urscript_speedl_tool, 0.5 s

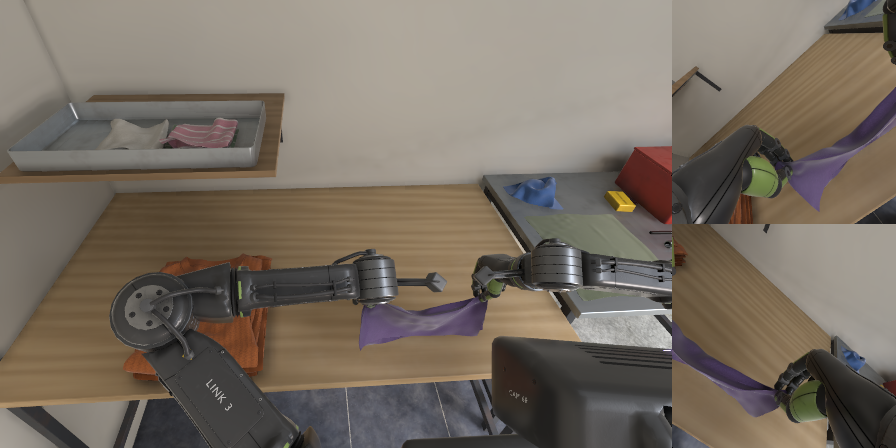R 318 598 478, 1 100 -1, -13 1 99, 0, tips 17 44 122, 22 58 126, 4 55 124, -13 52 122, -28 53 110. L 77 599 457, 0 100 0, 0 0 -100, 0, tips 17 -47 121, 23 -58 125, 5 -56 124, -13 -52 122, -28 -54 109. Base. Camera 777, 1 65 76, 100 -1 0

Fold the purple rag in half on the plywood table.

speedl(in_tool([-0.001, 0.000, -0.001, 0.00, 0.00, 0.00]), a=5) # right
rq_move(255) # right
set_thumb([0.001, 0.002, 0.000]) # right
set_index([0.000, 0.000, 0.000]) # right
set_middle([0.001, -0.002, 0.000]) # right
set_ring([0.000, -0.002, 0.000]) # right
set_little([0.000, -0.003, 0.000]) # right
speedl(in_tool([0.000, 0.000, 0.000, 0.00, 0.00, 0.00]), a=5) # left
rq_move(255) # left
set_thumb([0.000, 0.000, 0.000]) # left
set_index([0.000, 0.000, 0.000]) # left
set_middle([0.000, 0.000, 0.000]) # left
set_ring([0.000, 0.000, 0.000]) # left
set_little([0.000, 0.000, 0.000]) # left
set_base([0.000, 0.000, 0.000])
